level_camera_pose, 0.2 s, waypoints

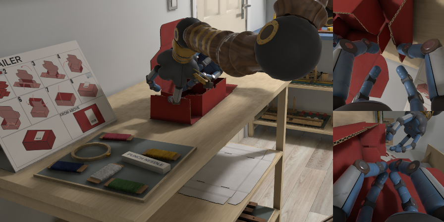R 90 366 1455, -49 8 -87, -64 -71 30, 10, tips 0 -15 179, 15 0 179, 0 15 179, -14 0 179. L -6 367 1268, -21 71 68, 7 70 -71, 58, tips 0 38 178, 40 0 179, 0 -39 179, -39 0 179. Base. Camera 485, -2 33 94, 100 5 0
R523592614451508413436429530010t500500500i500500500m500500500r500500500 L499592567479571568507570429058t500500500i500500500m500500500r500500500 B500500500

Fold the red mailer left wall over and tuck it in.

R523593614451503413437429532012t500499500r496498501 L501595571479570568507570429060t500501501m500499500r499500500
